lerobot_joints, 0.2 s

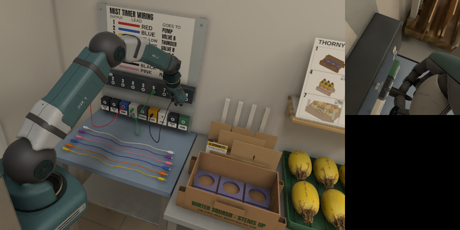R joints 3 45 72 43 92, 752 -7 207, 32 58 -75, 13 -81 -58, 1, tips 18 35 106, 19 57 108, 7 45 62. Torso joints 705. Camera -190 -500 779, 76 39 -52, 50 -86 9
{"j1.pos": 3.4, "j2.pos": 44.9, "j3.pos": 72.4, "j4.pos": 43.1, "j5.pos": 91.8, "grip.pos": 1, "thumb_x.pos": 18.1, "thumb_y.pos": 34.6, "thumb_z.pos": 106.3, "index_x.pos": 19.0, "index_y.pos": 56.9, "index_z.pos": 108.0, "middle_x.pos": 6.6, "middle_y.pos": 45.0, "middle_z.pos": 61.8, "t1.pos": 704.9}

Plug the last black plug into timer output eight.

{"j1.pos": 3.2, "j2.pos": 45.4, "j3.pos": 71.3, "j4.pos": 43.4, "j5.pos": 91.6, "grip.pos": 0, "thumb_x.pos": 19.0, "thumb_y.pos": 43.1, "thumb_z.pos": 102.2, "index_x.pos": 20.4, "index_y.pos": 47.9, "index_z.pos": 102.9, "middle_x.pos": 6.6, "middle_y.pos": 45.0, "middle_z.pos": 62.8, "t1.pos": 704.9}
